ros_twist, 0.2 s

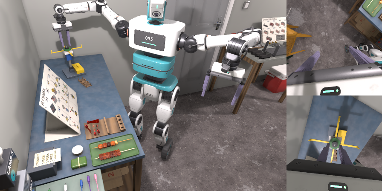R 159 -695 260, 0 0 -100, -89 46 0, 39. L 351 472 325, 0 0 -100, 0 -100 0, 128. Base. Camera 1170 453 871, -72 -33 -60, -45 89 5

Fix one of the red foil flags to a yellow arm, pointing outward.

right_twist: {linear: {x: 0.094, y: 0.116, z: 0.077}, angular: {x: 0.00, y: 0.00, z: 0.25}}
right_gripper: {position: 0.021}
left_twist: {linear: {x: 0.000, y: 0.000, z: 0.000}, angular: {x: 0.00, y: 0.00, z: 0.00}}
left_gripper: {position: 0.128}
cmd_vel: {linear: {x: 0.000, y: 0.000}, angular: {z: 0.00}}
